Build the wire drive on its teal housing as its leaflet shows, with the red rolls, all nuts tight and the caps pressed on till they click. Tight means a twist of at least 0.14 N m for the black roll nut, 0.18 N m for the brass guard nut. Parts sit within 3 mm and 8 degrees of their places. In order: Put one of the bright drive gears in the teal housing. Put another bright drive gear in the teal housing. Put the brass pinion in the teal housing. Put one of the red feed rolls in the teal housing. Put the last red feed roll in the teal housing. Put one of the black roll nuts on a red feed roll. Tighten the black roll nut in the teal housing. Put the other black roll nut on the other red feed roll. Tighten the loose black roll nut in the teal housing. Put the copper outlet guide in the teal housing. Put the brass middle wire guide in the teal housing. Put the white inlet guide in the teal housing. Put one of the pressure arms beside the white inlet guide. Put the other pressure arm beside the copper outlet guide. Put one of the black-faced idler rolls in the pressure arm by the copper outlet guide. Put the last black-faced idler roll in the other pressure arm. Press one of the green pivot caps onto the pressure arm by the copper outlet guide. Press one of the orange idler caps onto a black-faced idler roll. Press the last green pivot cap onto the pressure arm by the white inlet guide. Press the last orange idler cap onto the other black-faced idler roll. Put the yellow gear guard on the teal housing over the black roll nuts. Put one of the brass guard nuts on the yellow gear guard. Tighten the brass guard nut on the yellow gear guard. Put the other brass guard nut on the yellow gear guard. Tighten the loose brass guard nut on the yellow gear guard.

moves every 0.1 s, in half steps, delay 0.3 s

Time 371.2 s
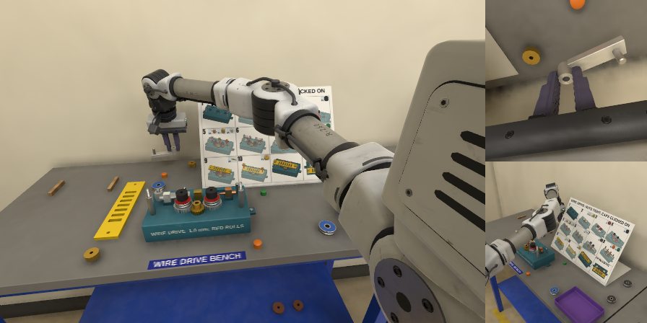C528 R444588435498597526400500491018e519533367

R547460420500506500500
R553466411497506499500
R558474410497508499500
R560478411497508499500
R567484414497508499500
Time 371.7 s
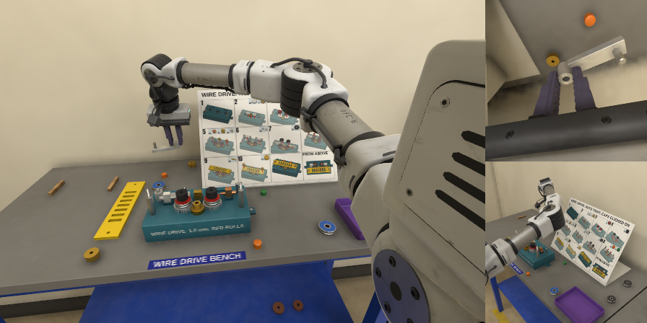C528 R453576419498596527400500494018e537523368

R572490417497510499500e584482489
R579500425497510499500
R584506428499512498500
R588512433499512498500
R589514435497512499500
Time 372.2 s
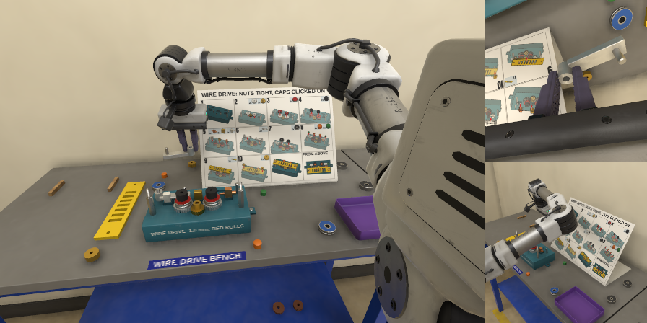C528 R470572398500596526400500501018e559517366

R588516441497512499500
R583514444499512498500
R566512455499510498500
R545508467
R523506484498504501500
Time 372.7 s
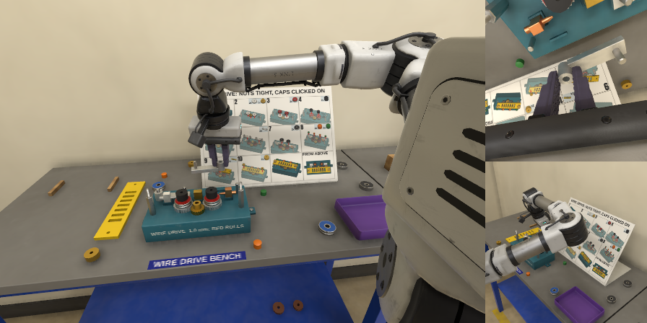C528 R492576382503596526401500512018e580515359

R508502494
hold
hold
R499510503500498500500
R499520503
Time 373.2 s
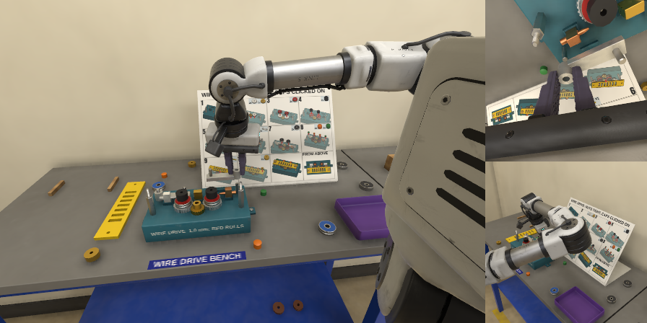C528 R498577378504597525401500515018e586515356

R499524503
R501520502
R500516500
R500512500
R500508500
hold
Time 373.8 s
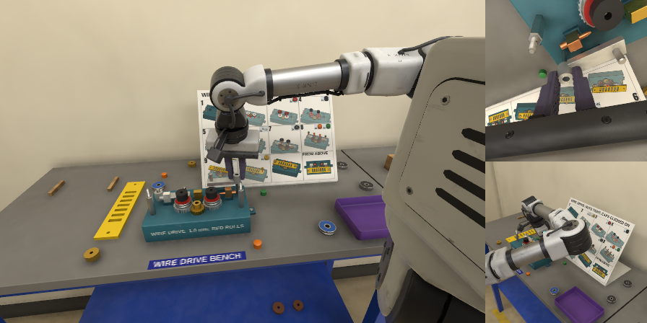C528 R498581378504597525401500514018e586517357

hold
hold
R500512500
R500526500
R501532502
R501528502
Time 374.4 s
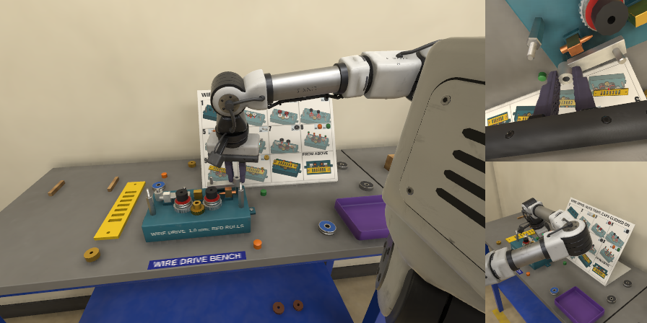C528 R498583378504597526401500514018e586518357

R500518500
hold
hold
R502506499
R502494499
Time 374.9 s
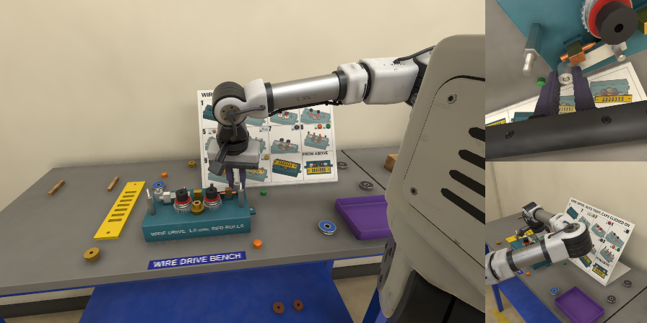C528 R498587378503596526401499514017e586520358

R500478500
R500464500
R500458500
R500462500
R500474500
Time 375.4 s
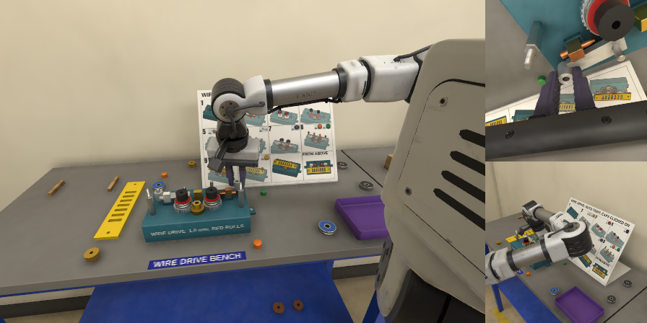C528 R498583378503597526401500514017e586518357

hold
hold
hold
R500504500503506498500
R500508500505512497500
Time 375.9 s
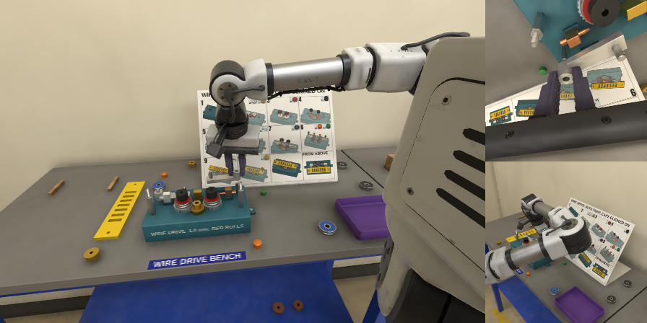C528 R499578378504597525401500514017e586515356

R500512500505512497500
R500516500503510498500
R500518500
R500516500
R500510500
hold
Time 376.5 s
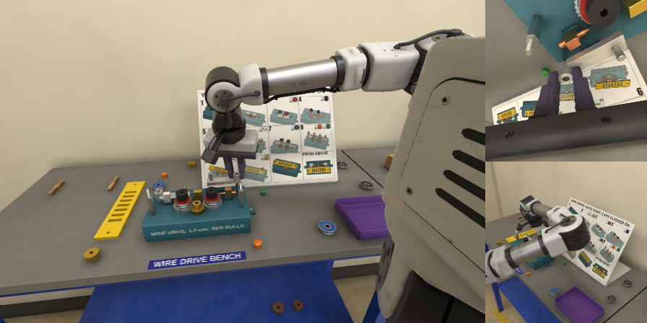C528 R499581378508596528403502523017e583514357

hold
hold
R500512500
R500526500
R500532500
R500530500
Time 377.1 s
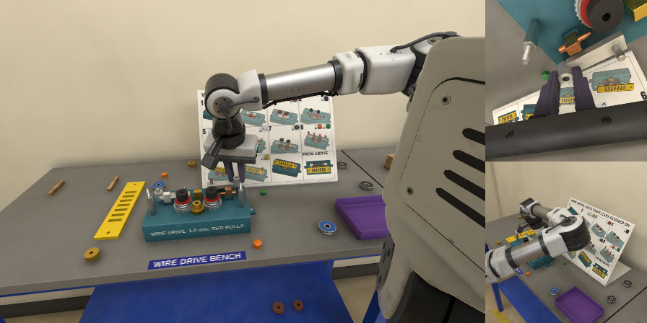C528 R498583378508596528403502523017e583515357

R500518500
hold
hold
R500502500500500500514
R500502500500500500509
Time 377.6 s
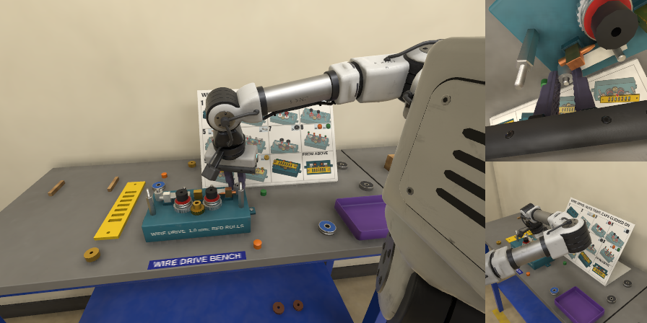C528 R498589378508596528403501523017e582518358

hold
hold
hold
hold
hold
hold
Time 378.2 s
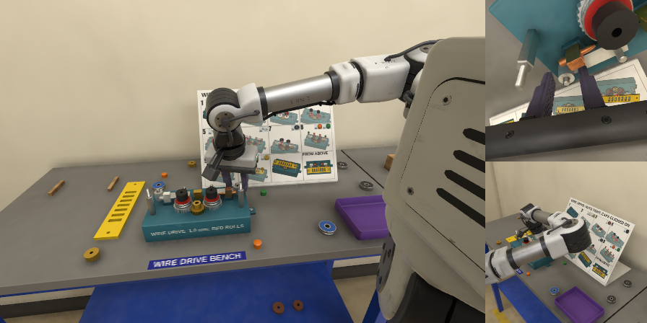C528 R498589378508596528403501523026e582518358

hold
R500480500498500501500e505500497
R503458501499502503525
R514438503501516502500
R529434504501534502500e514488488
R548458506500554500500e520510494
R563492508498570501500e523512492
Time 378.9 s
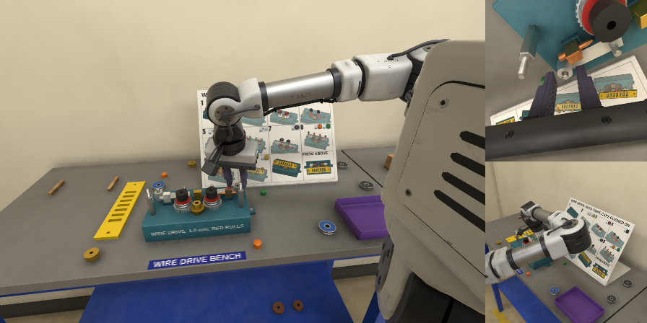C528 R499583378507596528403500524026e584515357

R572510510500580500500e526500485
R572510507500582500500
R569510506500580500500
R569510506500580500500
R569510506500580500500
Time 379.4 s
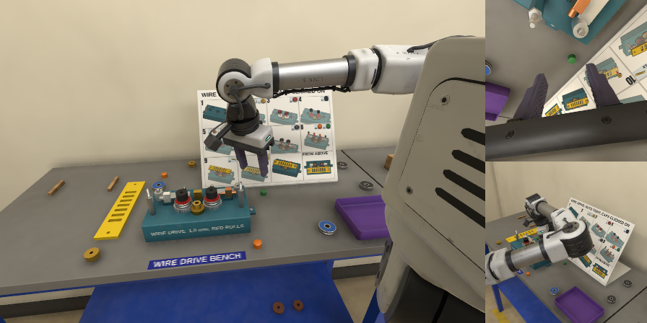C528 R513577380520596520430500572051e591516353

R569510506500580500500
R567510506500580500500
R565510507500580500500
R565510507501580502500
R564510505503580501500
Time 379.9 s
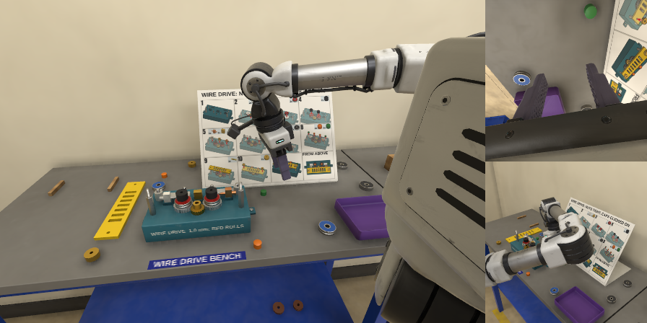C528 R531580382528596501495500600051e599515347

R564510505502580499500
R562510506500578500500
R563510508501580502500
R563508508501580502500
R562510509500580500500
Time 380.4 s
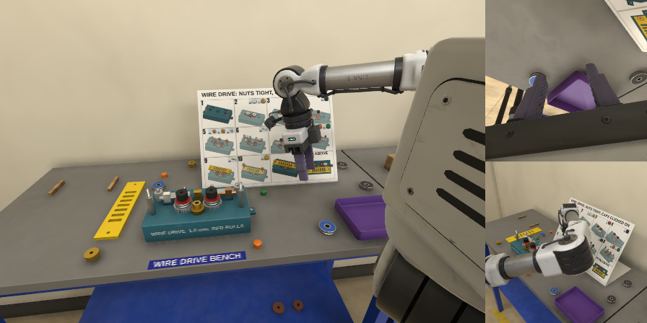C528 R547583383522596483562500579051e607515339

R560510510502578499500
R560510510502578499500
R563510511503580501500
R561510512501580502500
R561510512500580500500
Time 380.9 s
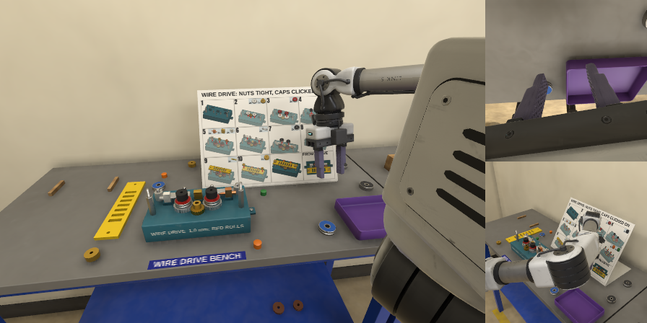C528 R563585385505596474598500519051e615516329

R561510515502580499500
R562510516502580499500
R561510526502580499500
R558508543502576499500
R544506572502562499500
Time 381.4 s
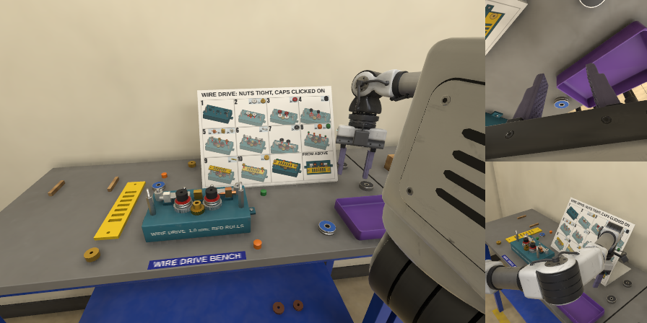C528 R579588388487596477586500449051e621516319

R528504599502546499500
R507504614500526500500
R494502615500510500500
R485500614502502499500
R484500605
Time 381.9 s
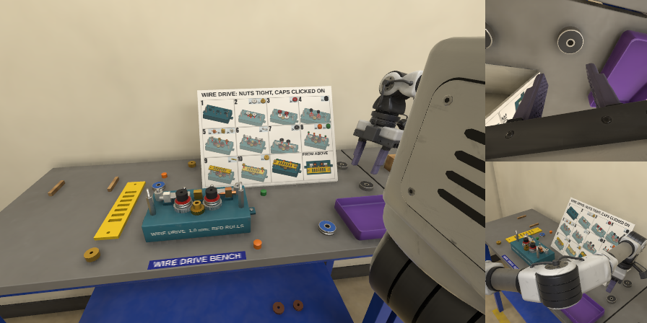C528 R590590405477597488546500411051e618520327

R488510578
R493520546
R497518521
hold
hold
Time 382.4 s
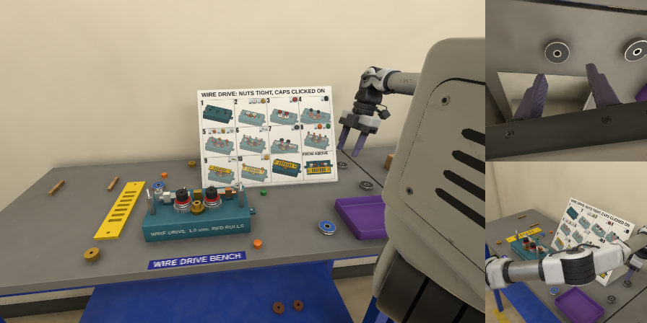C528 R588591430477596488543499410051e604528347

hold
R498512494
R498526489
R499538491
R499542496
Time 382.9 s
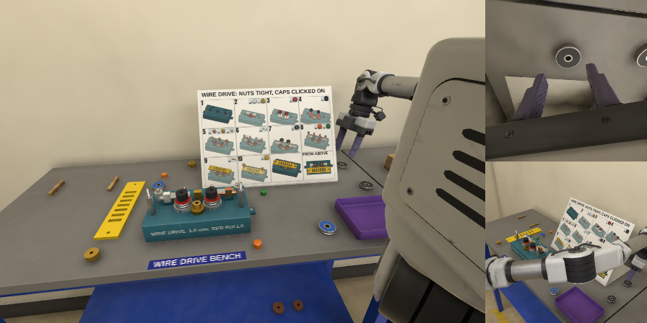C528 R588593431477597488544500410051e603529348

R500540500
R500534500
R500520500
hold
hold
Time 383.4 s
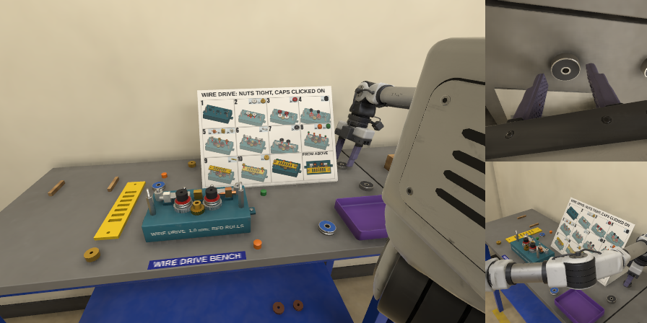C528 R587603430477597488544500410051e605533347

R500500500500500500460
R500500500500500500460
R500500500500500500460
R500500500500500500460
R500500500500500500490
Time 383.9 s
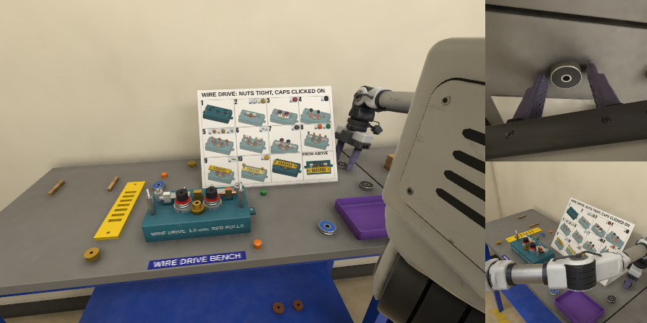C528 R587604430477597488544500410042e605533347

R500500500500500500490
R500500500500500500490
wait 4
R500476500
R500450500
R500430500
R500430500
R500454500
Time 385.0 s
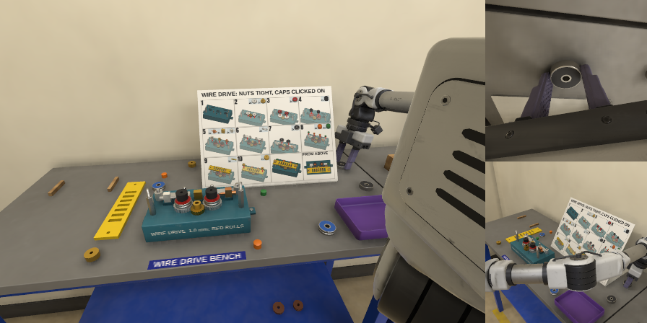C528 R587602430477597488544500410038e605531347

hold
R500498500
hold
R499496498
R500480493
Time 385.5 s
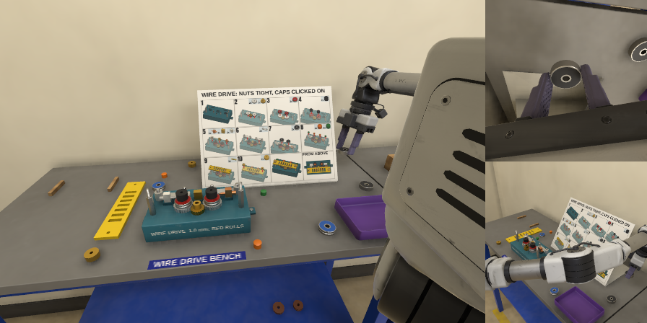C528 R588590430477597488544500410038e604527347

R502464482
R505466451
R504480417500498500500
R487490402498492501500
R461494406498484501500
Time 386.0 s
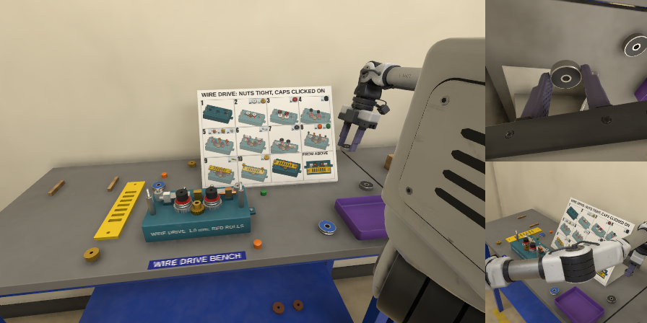C528 R588585425477597489544500410038e608522342

R427496428498474501500
R403494450498468501500e504500495
R390492463498464501500e495518518
R390494466498464501500
R392492465498464501500
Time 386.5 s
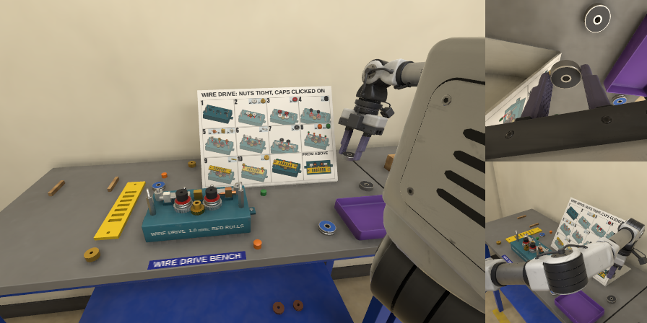C528 R575583405479597485558500419038e616516329

R392490465500466500500
R392490465500466500500
R392492465500464500500
R393494466498464501500
R393492466498466501500
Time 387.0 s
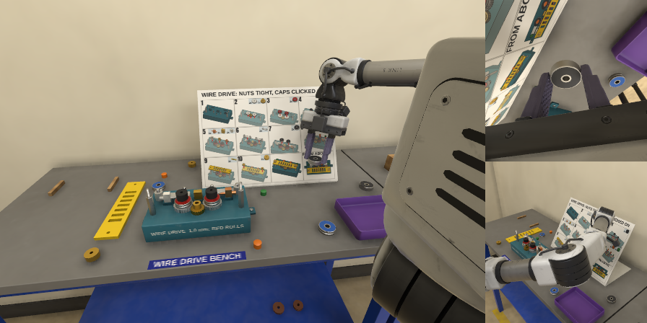C528 R547581396485597480580500441038e610516337

R394490465498466501500
R394490465501466502500
R393492466501464502500
R393492466500464500500
R393490466500466500500
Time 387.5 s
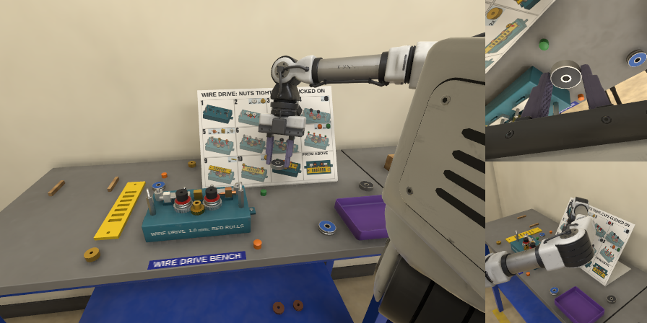C528 R520579388492597475595500469038e597514348

R396490467500466500500
R397490468500466500500
R405494470500470500500
R429506478500478500500
R459518486499486503500
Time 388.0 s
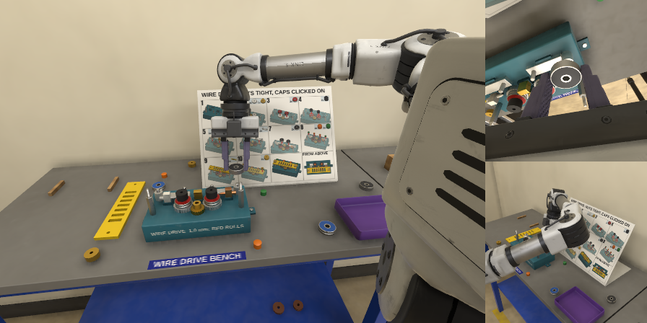C528 R493576379501597474600499500038e575514360

R483516497
hold
R500500500
hold
hold
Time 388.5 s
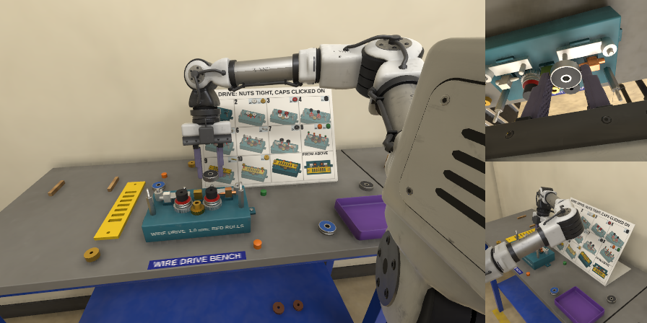C528 R482579376503597474599500511038e566516364

hold
R502510499
R502522496
R502524499
R500520500
R500516500
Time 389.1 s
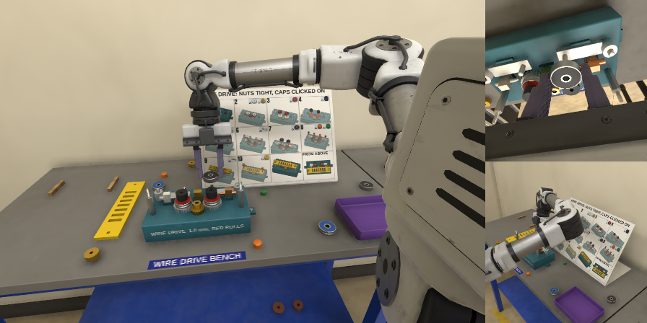C528 R483581376503597474599500511038e567517364

R500514500
R500508500
hold
hold
hold
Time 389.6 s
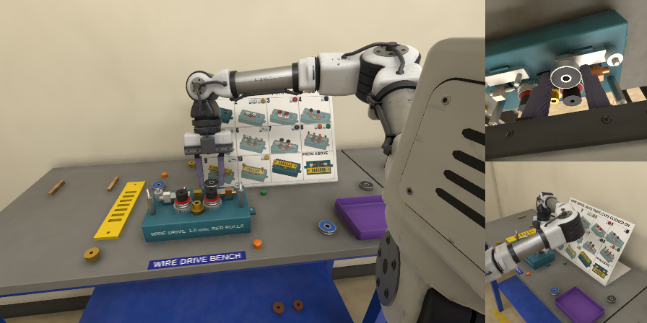C528 R483585376503597474599500511038e567519365

R500506500
R500514500
R500520500
R500518500
hold
R502502499502500499500
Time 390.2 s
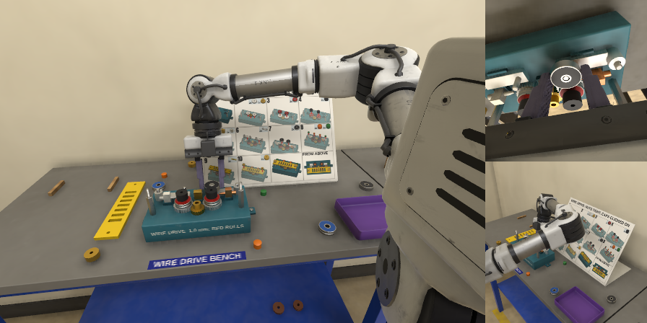C528 R483588375502597474599500511038e567520365

hold
hold
R500504500500500500514
R500504500500500500507
hold
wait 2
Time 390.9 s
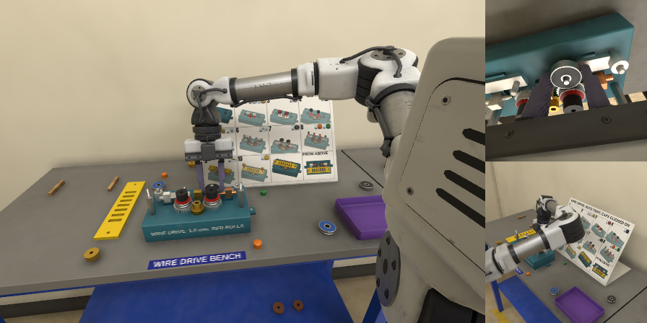C528 R483589375503597475599500511038e567520365

hold
hold
hold
R503478501
R509460503500500500506
R537454509502500499500
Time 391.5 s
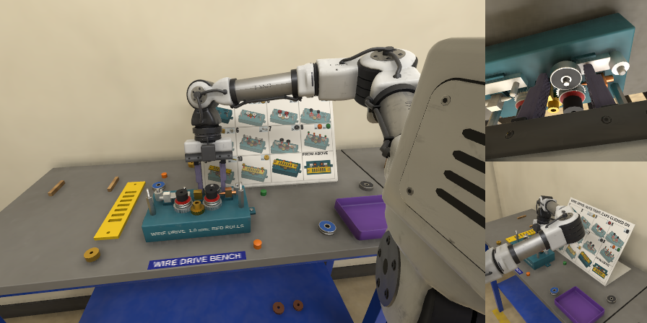C528 R483589375503597475599500511045e567520365

R568464515504500499500
R593484519506500501500e580492468
R601504521506500501500e587504465
R607514522506500501500
R608514524507500500500
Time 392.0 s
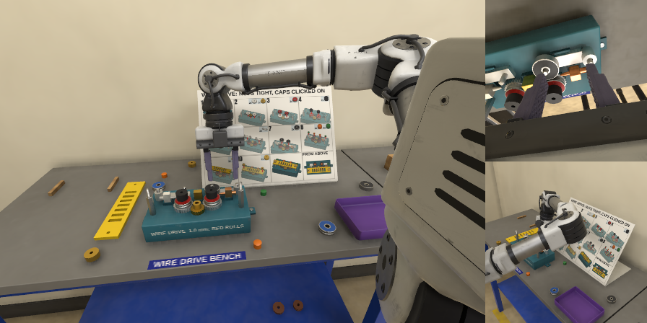C528 R495581378503597478599500511051e577516360

R608514524507498500500
R607514522507498500500
R607514522507500500500
R607514522506500498500
R608514524506500498500
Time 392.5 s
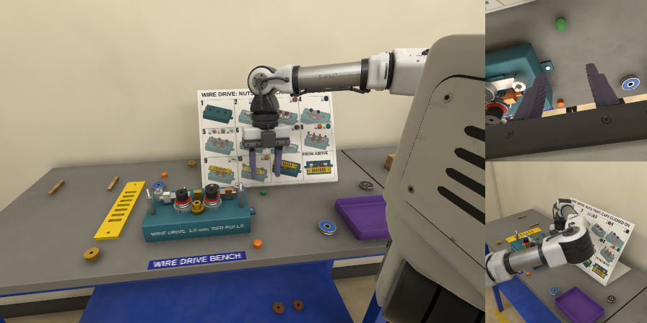C528 R522584384501599484599500511051e599517348

R606514525507500500500
R607514522507500500500
R607514522507500500500
R607512522507500500500
R608512524507500500500
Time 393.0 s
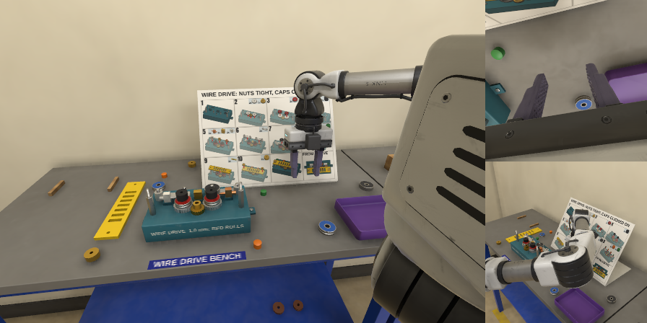C528 R550588390501599490599500511051e614519334

R608514524507500500500
R605514523506500501500e530524458
R602512523507500500500
R596512520507500500500
R577510518
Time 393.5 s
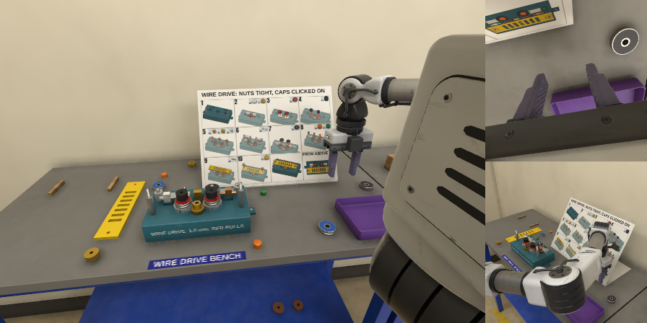C528 R577591396500600496599500511051e623523321

R554506512504500499500
R529504507
hold
hold
hold
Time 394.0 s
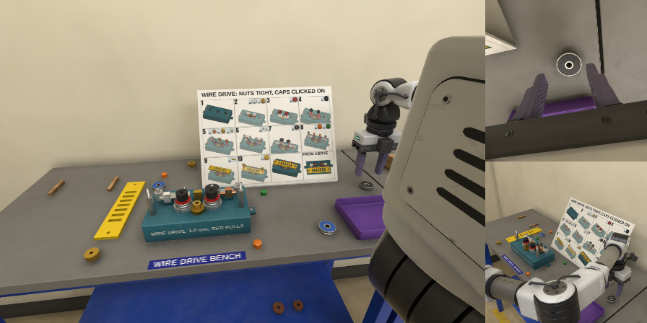C528 R595593399500600500599500511051e626527315

hold
R499514498
R499528496
R499538496
R499538498
R499536498
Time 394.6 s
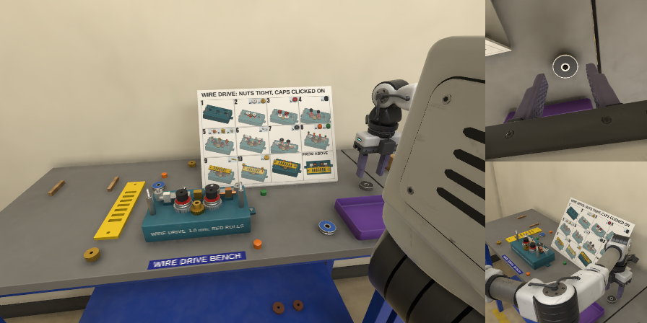C528 R595596399500600500599500511051e627528315

R499532498
R500518500
hold
R500500500
hold
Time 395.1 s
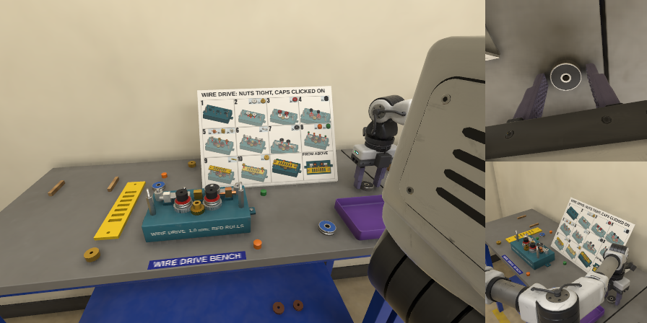C528 R594604399500600500599500511051e627532316

R500500500500500500460
R500500500500500500460
R500500500500500500460
hold
hold
R500500500500500500460
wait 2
R500476500
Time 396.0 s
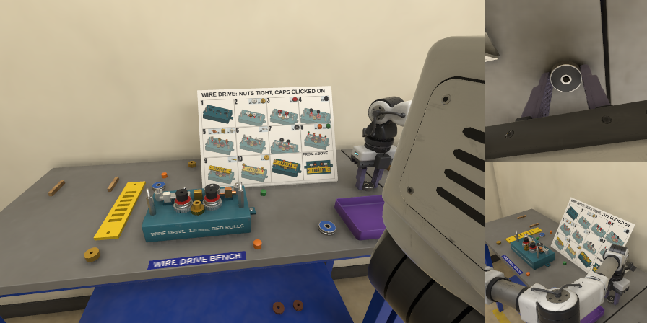C528 R594604399500600500599500511037e627532316

R500450500
R500430500
R500432500
R500454500
hold
hold
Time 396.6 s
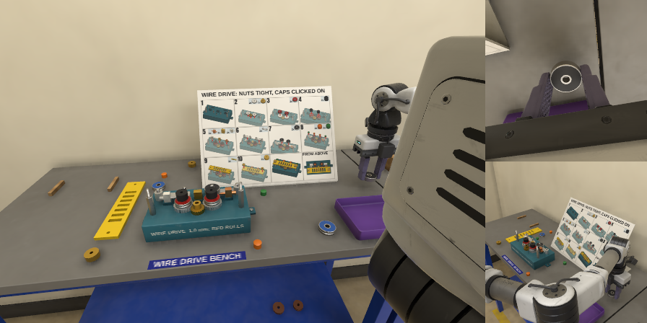C528 R595593399501600500599499511037e627526315

hold
R487488499
R471476496
R440476490
R416488482
R399494479
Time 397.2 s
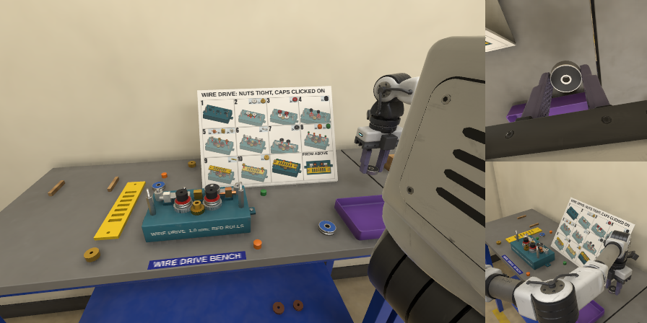C528 R593589398500600500599500511037e626523315

R392494479
R391492477
R391492477
R392492479
R392494479499500503500e466494550
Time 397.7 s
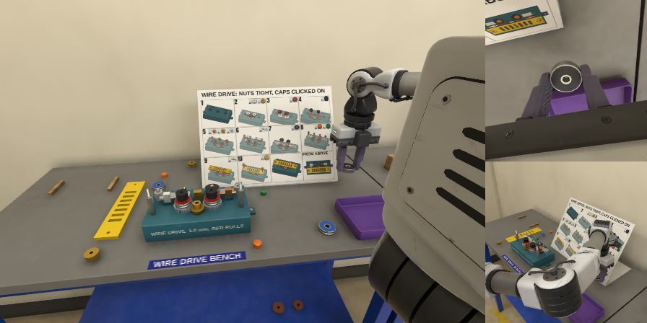C528 R570586394501600500599499511037e621519322

R392494479e461496553
R392492479
R392492479
R392492479e447516565
R392494479e444526567
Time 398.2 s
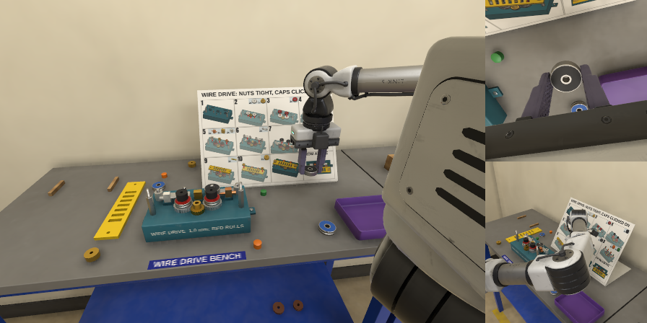C528 R542584388500600500599500511037e611516335

R392494479e434512564
R392492479e424492556
R392492479e419488552
R392492479e414490548
R392492479e411490543
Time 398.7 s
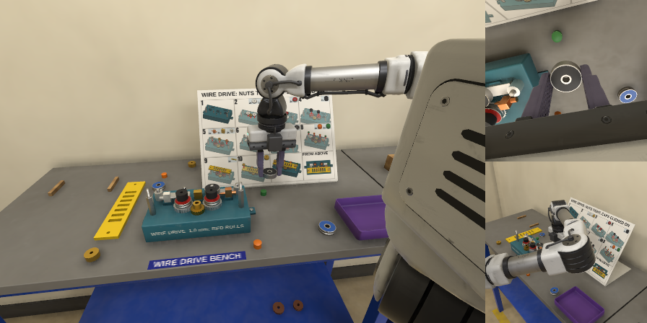C528 R514582383500600500599500511037e595518351

R391492477e406492539
R392492479e405494535
R397492480e406498529
R403494481
R422494485501500502500
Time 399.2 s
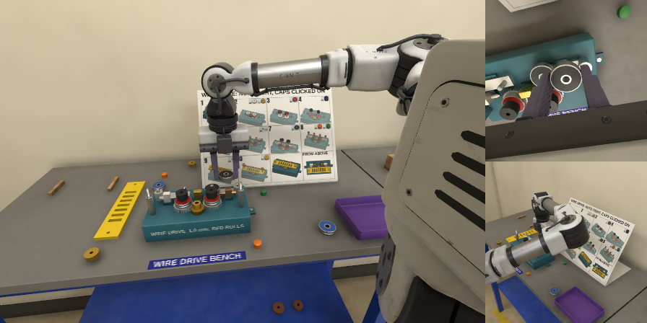C528 R486581378500600499599500511037e571515362

R444494489
R472496495
hold
R500500500
hold
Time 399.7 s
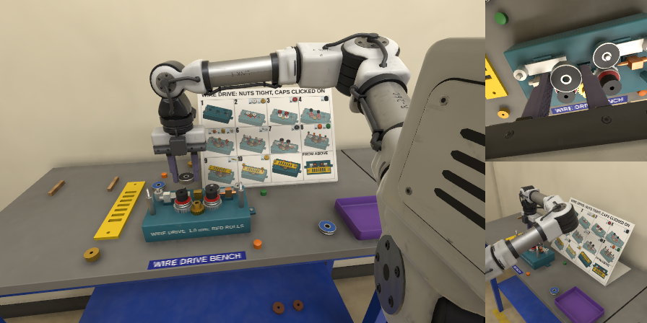C528 R466579374500600500599500511037e555515366

R500502500
R501512502
R501522502
R501524502
R500520500
R500516500
